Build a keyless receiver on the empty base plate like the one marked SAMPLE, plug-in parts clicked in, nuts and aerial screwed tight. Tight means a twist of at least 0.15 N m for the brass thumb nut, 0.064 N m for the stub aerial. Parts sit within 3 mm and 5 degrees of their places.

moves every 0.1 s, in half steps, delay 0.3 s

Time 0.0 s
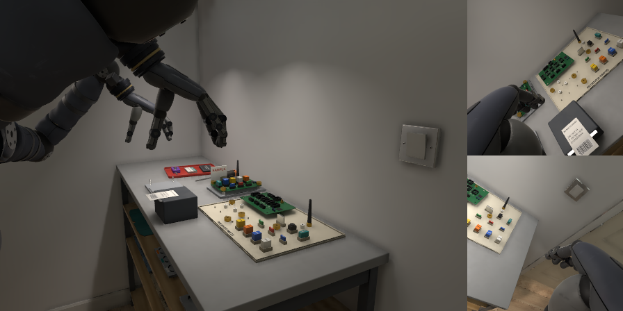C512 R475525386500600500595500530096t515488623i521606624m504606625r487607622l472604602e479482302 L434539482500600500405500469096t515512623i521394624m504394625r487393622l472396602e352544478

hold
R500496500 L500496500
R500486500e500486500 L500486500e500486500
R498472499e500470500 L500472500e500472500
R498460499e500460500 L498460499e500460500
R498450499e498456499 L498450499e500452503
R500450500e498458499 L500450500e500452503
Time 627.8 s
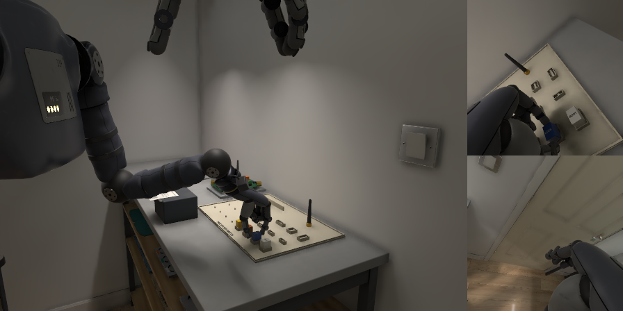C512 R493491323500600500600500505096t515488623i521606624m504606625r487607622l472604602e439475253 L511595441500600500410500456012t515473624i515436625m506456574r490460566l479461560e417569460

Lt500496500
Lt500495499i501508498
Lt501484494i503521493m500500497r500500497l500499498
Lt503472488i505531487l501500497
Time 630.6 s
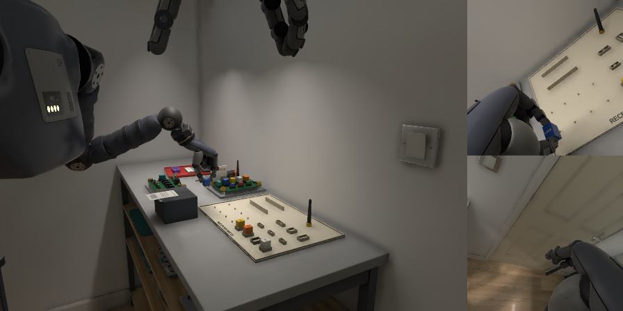C512 R493491323500600500600500505096t515488623i521606624m504606625r487607622l472604602e439475253 L473573495500600499410500457007t515468624i515438625m507455563r490458556l478458551e378553487

L440502585
L440504585
L443506585
L443508585
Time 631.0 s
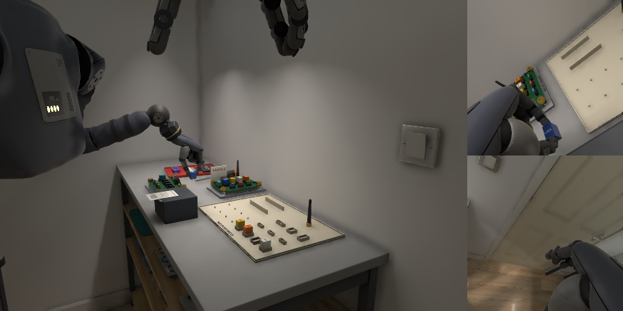C512 R493491323500600500600500505096t515488623i521606624m504606625r487607622l472604602e439475253 L459573516500600500410499457007t515468624i515438625m507455563r490458556l478458551e362545487

L442510587
L440512585
L442516584
L444520583
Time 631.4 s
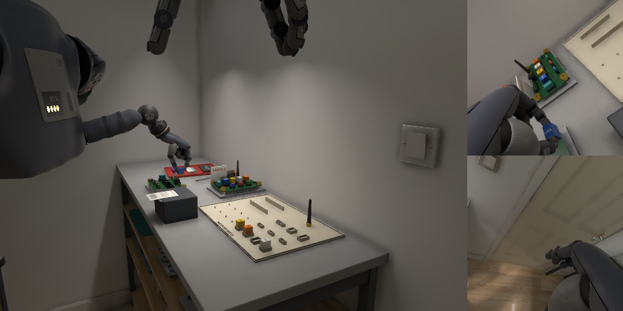C512 R493491323500600500600500505096t515488623i521606624m504606625r487607622l472604602e439475253 L447574533499600500410499457007t515468624i515438625m507455563r490458556l478458551e357541486

L444528581
L449534574
L463538555
L479536532
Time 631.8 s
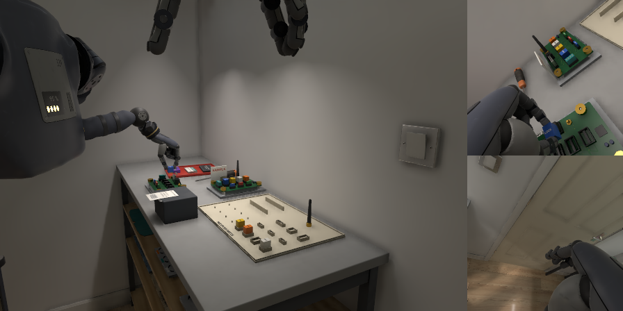C512 R493491323500600500600500505096t515488623i521606624m504606625r487607622l472604602e439475253 L432579553500600500410500457007t515468624i515438625m507455563r490458556l478458551e355537488

L490524513
hold
hold
hold
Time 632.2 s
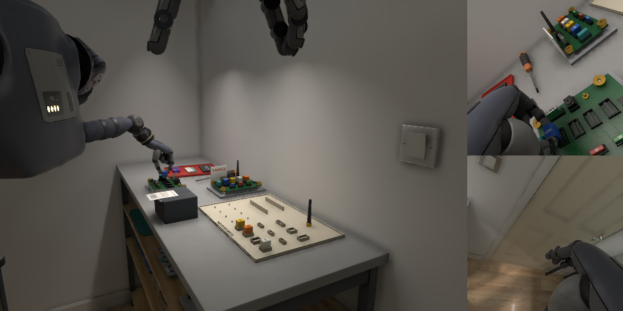C512 R493491323500600500600500505096t515488623i521606624m504606625r487607622l472604602e439475253 L427587562500600500410499457007t515468624i515438625m507455563r490458556l478458551e357538490

L498504499502502497500
L497508498502504494500
L498508499
L500504500
